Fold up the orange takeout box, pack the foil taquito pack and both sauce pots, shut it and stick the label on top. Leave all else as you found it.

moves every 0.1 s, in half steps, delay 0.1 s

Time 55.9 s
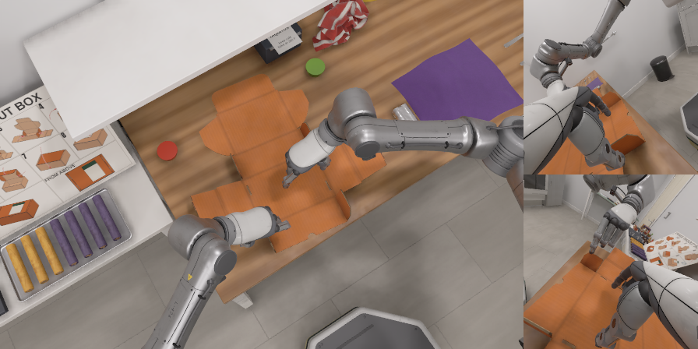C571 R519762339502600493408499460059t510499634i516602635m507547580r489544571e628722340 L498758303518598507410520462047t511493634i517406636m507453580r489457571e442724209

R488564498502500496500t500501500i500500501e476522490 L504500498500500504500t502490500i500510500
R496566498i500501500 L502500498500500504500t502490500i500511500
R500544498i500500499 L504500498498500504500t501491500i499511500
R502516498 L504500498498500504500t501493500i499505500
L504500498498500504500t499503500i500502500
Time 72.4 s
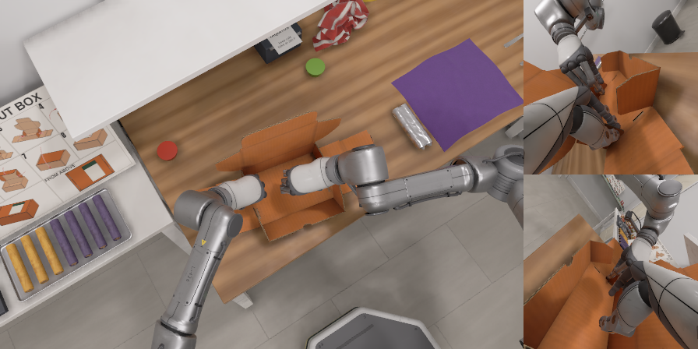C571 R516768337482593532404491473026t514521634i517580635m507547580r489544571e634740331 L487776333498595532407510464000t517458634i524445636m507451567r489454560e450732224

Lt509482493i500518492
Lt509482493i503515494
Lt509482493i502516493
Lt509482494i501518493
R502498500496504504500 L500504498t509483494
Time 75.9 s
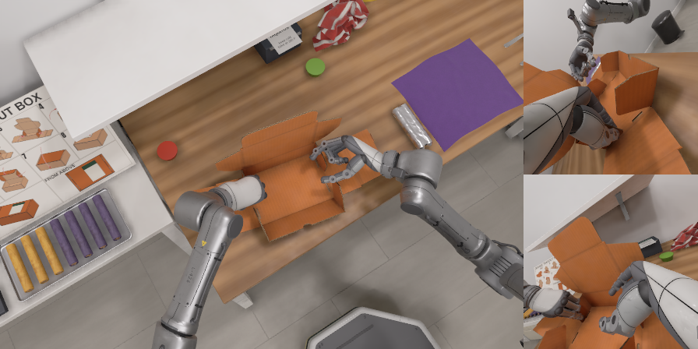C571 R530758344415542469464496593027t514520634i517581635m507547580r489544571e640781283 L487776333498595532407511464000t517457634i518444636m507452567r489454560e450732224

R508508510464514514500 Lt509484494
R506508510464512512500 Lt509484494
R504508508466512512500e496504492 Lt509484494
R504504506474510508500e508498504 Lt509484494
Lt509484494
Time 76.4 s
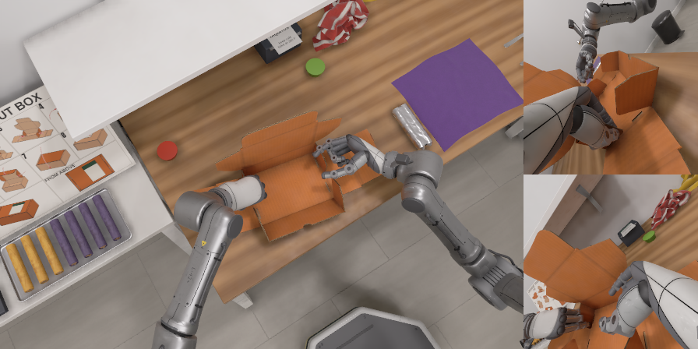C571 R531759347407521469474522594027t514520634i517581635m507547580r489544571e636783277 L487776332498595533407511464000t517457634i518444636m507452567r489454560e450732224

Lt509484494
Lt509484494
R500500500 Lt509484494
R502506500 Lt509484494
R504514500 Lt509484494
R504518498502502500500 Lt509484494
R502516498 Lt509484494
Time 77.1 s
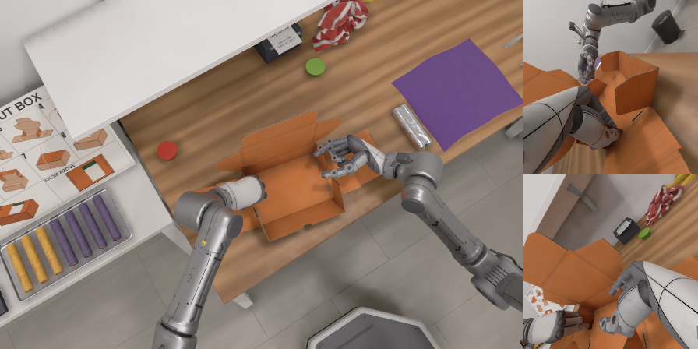C571 R532760347407520470475524594027t514520634i517581635m507547580r489544571e638783277 L487776333498595532407511464000t517457634i518444636m507452567r489454560e450732224

R500514498 Lt509484494
R500512500 Lt509484494
R500510500 Lt509484494
R500510498i499501500 Lt509484494
R500508498i498502500 Lt509484494
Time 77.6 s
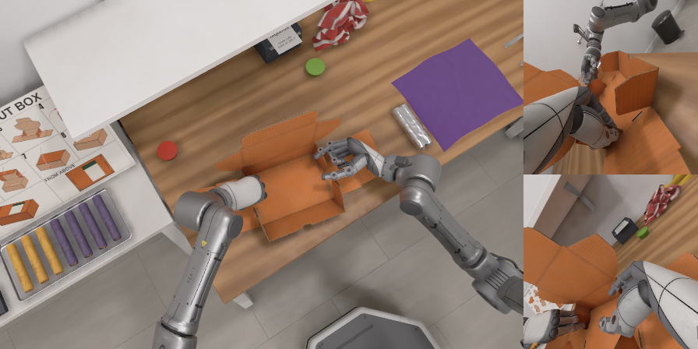C571 R532763347407520471476523594027t514520634i518580635m507547580r489544571e638784275 L487776332498595533407511464000t517457634i518444636m507452567r489454560e450732224

Lt509484494
Ri497503500 Lt509484494
Lt509484494
Ri496504500 Lt508485495i503515494
L500504500t504493498i501507498
Ri496504500 L500500502t500501500i499500500
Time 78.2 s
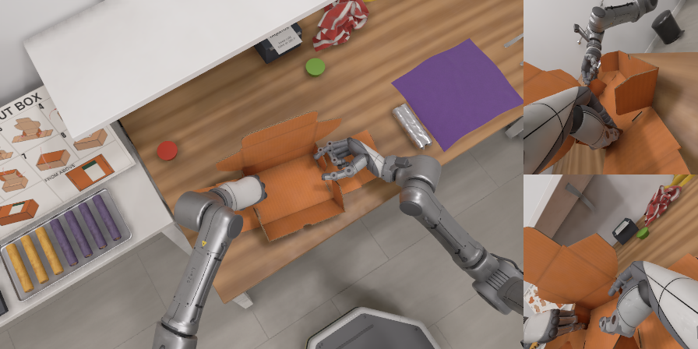C571 R532764347406520471476522594027t514520634i518580635m507547580r489544571e638784275 L487776332498595533407511464000t517457634i519444636m507452567r489454560e450732224

Ri496504500 L500498504i499500500
L500494504498502500500t500501500i500500499
L500492506i500499500
L500490506t500501500i499496500
Ri496504499 L500492504t499504499i498490499m500501502r500501502
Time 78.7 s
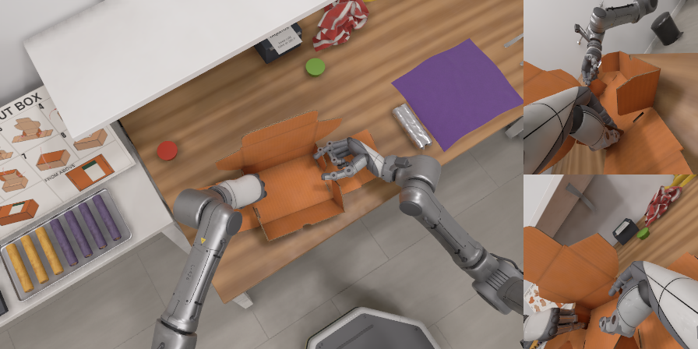C571 R532763347406520471476522595027t514520634i517580636m507547580r489544571e638784275 L487775333499595531407510465000t517460634i518444636m507452567r489454560e451731225

L500492502500502500500t499509499i498483498m500501506r500501505
L502476498498502500500t498512500i498480499m500501506r500502508
Ri496505500 L502452494494500502500t498511500i499488500r500502507
L504436490492500504500t499506501m500502505r500501505
Ri495506500 L504436486492500502500t500501500i500501500r500501503
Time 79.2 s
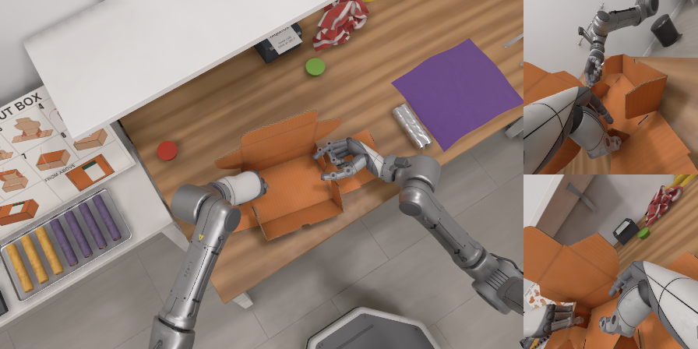C571 R532763347406520471475522595027t514520634i517580635m507547580r489544571e638784275 L486770333498595530407509465018t515472634i516424635m507453573r489456567e450728227

L508442480490502500500m500501504r500500502
R502510500 L510452470488502498500t500499500
L516466458486502494500m500499502r500500501
Ri496505500 L520480444482502490500
L520496442482502488500
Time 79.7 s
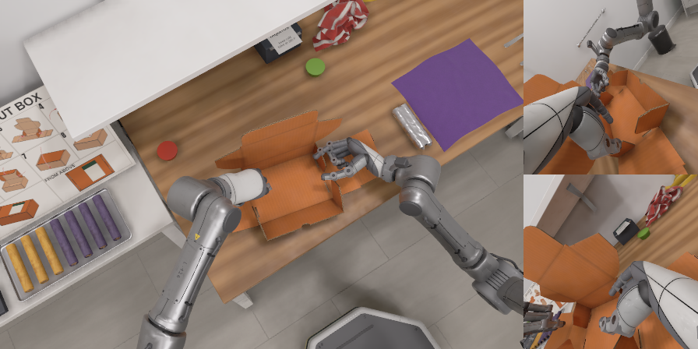C571 R532763347406520471475521595027t514520634i516581635m507547580r489544571e638784275 L489757326499598521406507465018t515473634i516425635m507454578r489456571e446721226

L518508450484500488500m499499502
L514522464488500492500
L508532480
L506528492498502498500
L504512498498500498500
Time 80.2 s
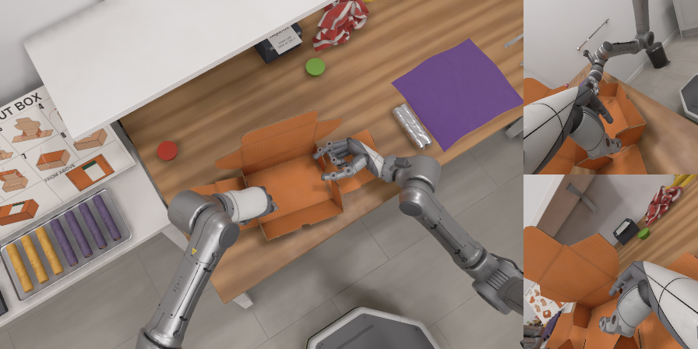C571 R532763347406520471475521595028t514520634i516581636m507547580r489544571e638784275 L493760315506599510407510465018t515473634i516425635m506453580r489457571e445723220

L502502500
Ri496505499 L502500500500500500500
hold
hold
L498504502500502500500t501496500i500503500
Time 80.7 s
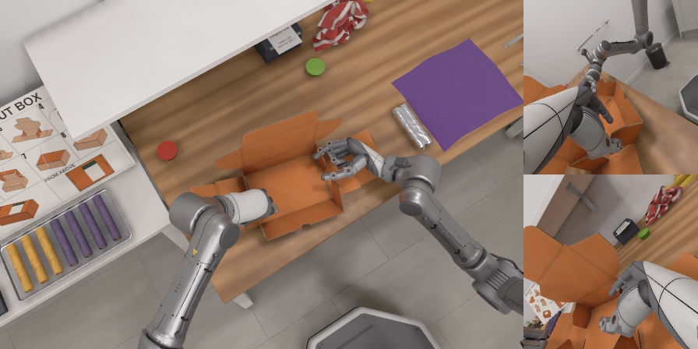C571 R532763347406520471475521595027t514520634i516581635m507547580r489544571e638784275 L493762315507599510407510465018t515473634i516425635m506453580r489457571e445724220

L496510504500504500500t501495500i500504500
L496512504500504500500i500504500
L498512502t501496500i500504500
Ri497506500 L502510500t501497500i500504500
L502506500t500497500i500505500
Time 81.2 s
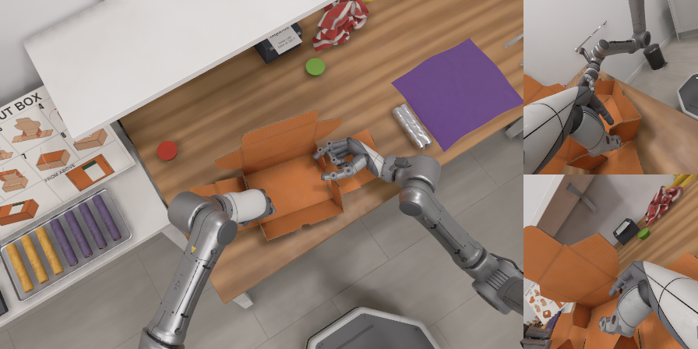C571 R532763347406520471475521595027t514520634i516581635m507547580r489544571e638784275 L492764315508599510406511467010t516468634i516429635m506453580r489457571e446725221

L502502500t500497500i500505500
L502500502t500496500i500505500
L504500502t501496500i501505500
Lt501496500i501505500
L504500500t501496500i501505500
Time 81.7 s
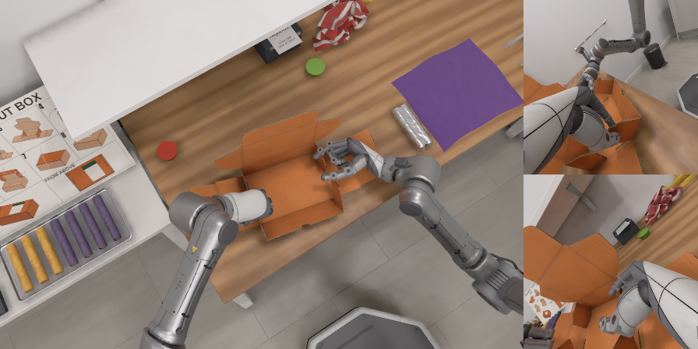C571 R532763347406520471475522595027t514520634i517581635m507547580r489544571e638784275 L492765316508599510406511467001t516462634i517437636m506453580r489457571e446725221

L504500500t500496500i500505500
Ri496506499 L504502500t500496500i500505500
L504504500t500496500i500505500
Ri496506500 L502506504t500499499i500503499
L498506510t501493497i502509496m500500498r500500499
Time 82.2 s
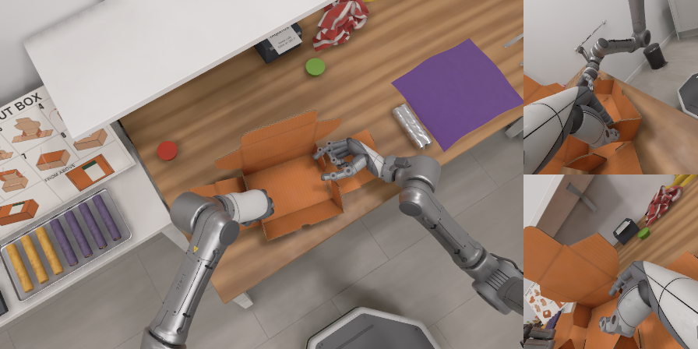C571 R532763347406520471475522594027t514520634i517581635m507547580r489544571e638784275 L493766316508599510406511467000t517458635i517442636m506453580r489457571e446725221

L494506518502500502500t501486495i502514494m501500496r500500497
L494506522504500502500t502483494i503516493
L494508522t502484494m500500497r500500497
L494510522504500502500t501485494m500500497r500500497
L494512522t501485494m500500497r500500497
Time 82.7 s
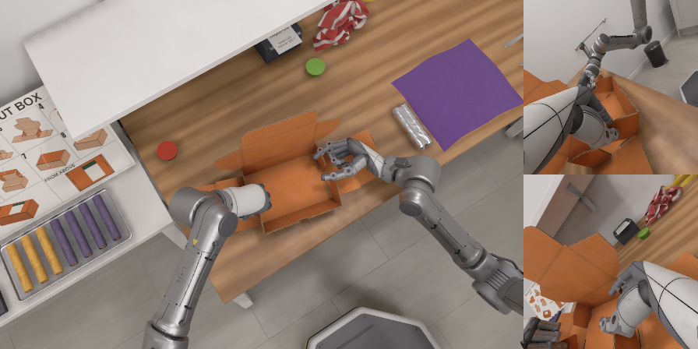C571 R532763347406520471475522595028t514520634i516582636m507547580r489544571e638784275 L491767320507599512406510468000t517457634i518443635m507453576r489457568e447726224

Ri495505499 L494512520504500502500t501485494m500500497r500500497e506500514
L494512520504498502500t501485495m500500497r500499497e506500512
L494512520504498502500t501485495m500500497r500499497e506502510
R502512498502502500500 L496514518504500502500t501485495m500500497r500499497
R502516496510504502500 L496514516504500502500t501485494m500500497r500499498
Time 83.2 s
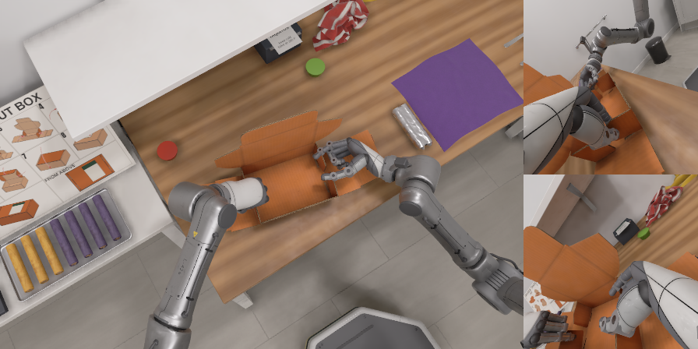C571 R532763347406520471475521595028t514520634i516581635m507547580r489544571e638784275 L489770325506599514406510467000t517457634i518443635m507453571r489456563e449726227

R502518496516504504500i496505500 L498510512t501485494m500499497
R502518498518502504500 Lt501485494r500498499
R502518500516502504500 L500502502502500500500t501485494m500499499
R502516500514500504500 Lt501485494
R502514500508500502500i497503500 Lt501485494
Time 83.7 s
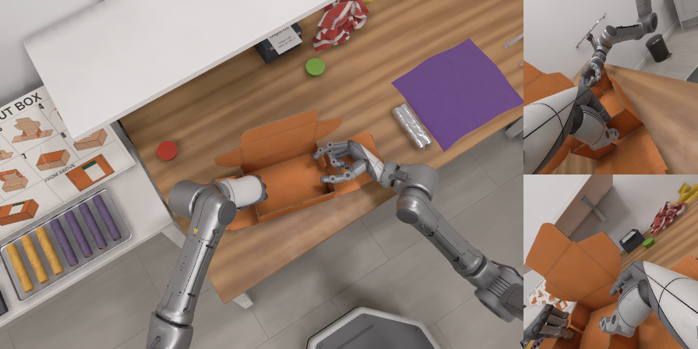C571 R532765347405521477477504597028t514521634i515583635m507547580r489544571e639785271 L489772327505599516406510468000t517457634i518444635m507452568r489453560e450727229

Ri498502500 Lt501485494
Ri499501500 Lt501485494
Rt499497501i499500500 Lt501485495
Rt499496501 Lt501486495i502514494
R500514498496502500500i499499500 L500498502500502500500t501494498i501506498
R500514500494504500500t499496500e498500496 L500496504500504500500t500500499i501500500
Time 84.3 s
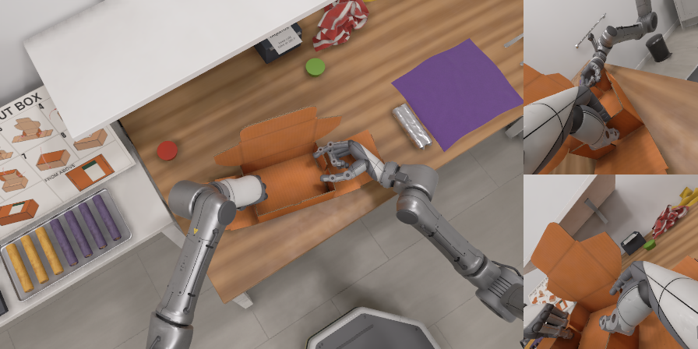C571 R532765347405521477477502597027t514522635i515584636m507547580r489544571e640785270 L489772327505599516406510468000t517457634i518444635m507452568r489453560e450727228

R500514500494504500500t499496500i499499500e500500498 L500494504t500501500i500499500
Ri499500499 L500494502500502500500i500499500
L500494500t500501500i500499500
Rt500496499 L502494498t500501500i500498500
Lt499505500i499493500m500500502r500501502
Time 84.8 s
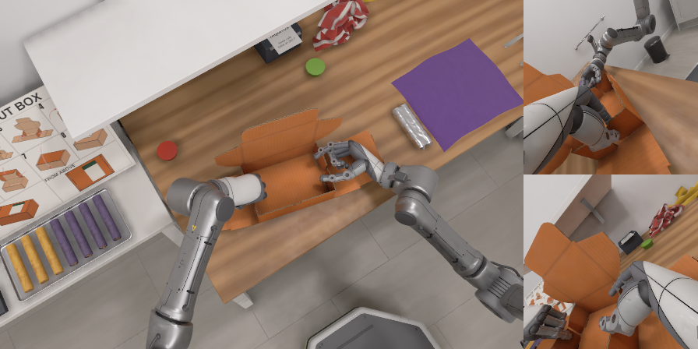C571 R532765347405521479479504598026t514521634i516580635m507547580r489544571e640785270 L488771328506599516405511470000t517460634i518441635m507452568r489453560e450726230

L502498498t498509500i498490500m500500504r500502505
Rt499495500i498503500 L496478498504500500500t498510500i498489500m500501504r500503507
L490450498510498498500t499506500i499492500m500501507r500502507
L474438496514498496500m500500505r500501505
L454448492516498494500t500501500m500499504r500500503
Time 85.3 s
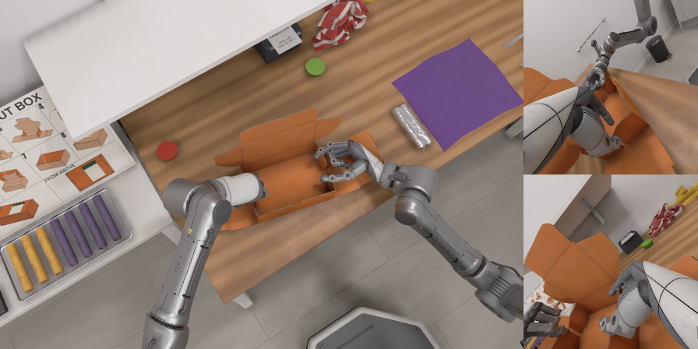C571 R531765347405521479479505598027t514520633i516580635m507547580r489544571e640785270 L487764328507598520406513470013t515470634i516429635m507453575r489457569e449725228

Rt499495501i498503501 L426470486518498490500m500500502r500500502
Ri498503500 L406488481518496486500m500500502
Rt499496501i498503500 L392500477518496484500m500500502
L388506475516498482500m499500502
Ri498503500 L388510471512500482500
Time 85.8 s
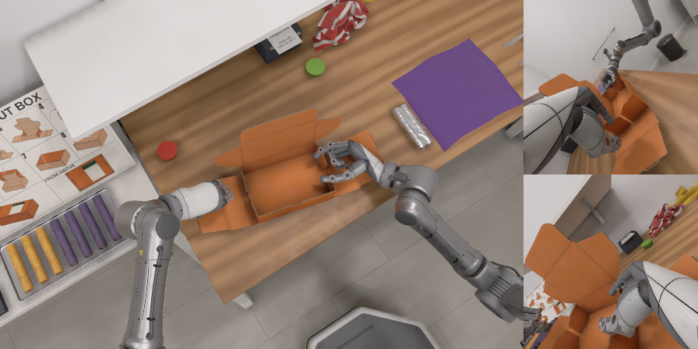C571 R532765347405521479479505598028t513519634i516581635m507547580r489544571e640785270 L463759323518591537409530471015t515471634i517428635m507452579r489457571e444726215

L392512471510500480500m500501501e500498494
L408520473508498478500
Rt500497500 L428534478508498476500m500500501
Rt500498500 L458554488508500474500
L484566496508500472500
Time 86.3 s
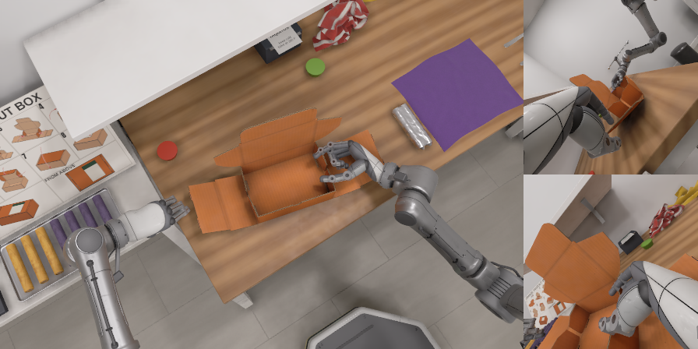C571 R531765347405521479479505598028t513519634i516581635m507547580r489544571e640785270 L442764317534583544417548473014t515471634i517428635m507453580r489457571e445727216

L502554500504500480500
L506526500
L504504500500500500500
Rt500498499
hold
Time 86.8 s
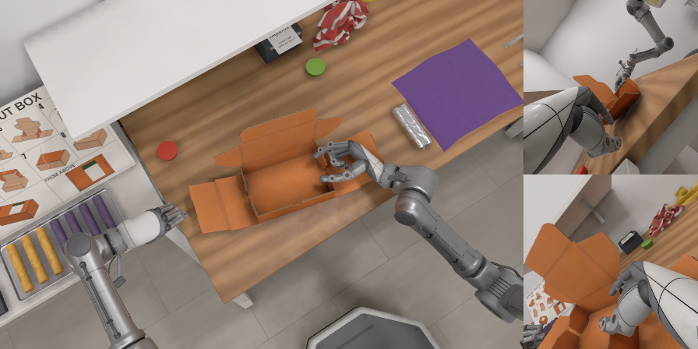C571 R531765347405521479479504598028t514520634i516582636m507547580r489544571e640785270 L442773317543577547423559475014t515471634i517428635m507453580r489457571e449731223

hold
Rt499496500
hold
L504498500
Rt499495501
Ri498502500 L504498500
hold
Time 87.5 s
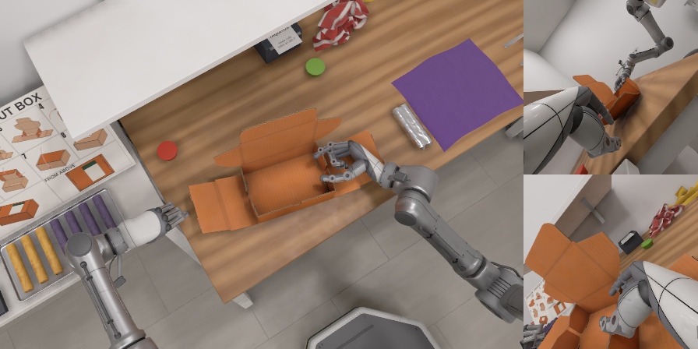C571 R531765347405521479479504598028t514520634i516582636m507547580r489544571e640785270 L442773317543577547423559475014t515471634i517428635m507453580r489457571e449731223

hold
R502512498496500500500 L512498504t500503500i500497500
R502512498492500498500 L522498506t499507500i500494500
L526500506t499510500i500491500
L522500504500500498500t499508500i500492500
Rt500499500 L522490506502500492500t499505500
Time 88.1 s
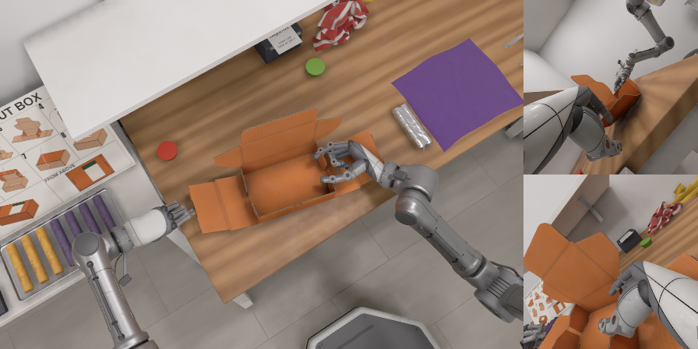C571 R532765347405521478479507598030t513518634i517581636m507547580r489544571e639785270 L446773318543577547423558475026t514478634i517421635m507453580r489457571e450733221

Ri497502499 L526478508504500486500i500495500
Rt500501500 L530470510i500496500e498502496
L534466510502500496500i500496500e494500490
L546464514502500498500e496504488
L556466518502500496500
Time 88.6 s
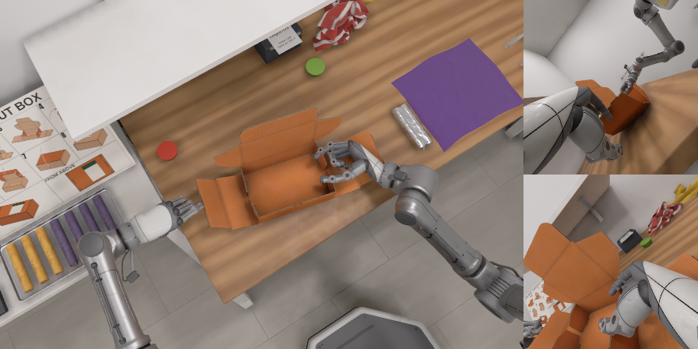C571 R531765347405521478479507598029t513519634i517581635m507547580r489544571e639785270 L452766320548573549427564476031t513482634i516416635m507453580r489457571e449734219

Rt500501500 L562470520
L562470520502500496500
Ri496502501 L562474520502500494500i500500501
L562480520502500494500
L562484518e506510504
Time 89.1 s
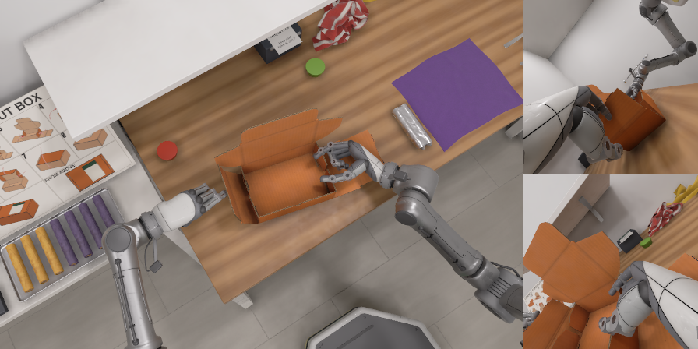C571 R532765347405521478479507598028t513520634i516582636m507547580r489544571e639785270 L467759325551570549430567477032t513482634i516416636m507453580r489457571e450737216

Rt500501500 L560488518i499500500e504506506
L556492518
L552498516
Ri496501499 L550504516498500506500i500499499
Ri497500499 L546508514496500512500
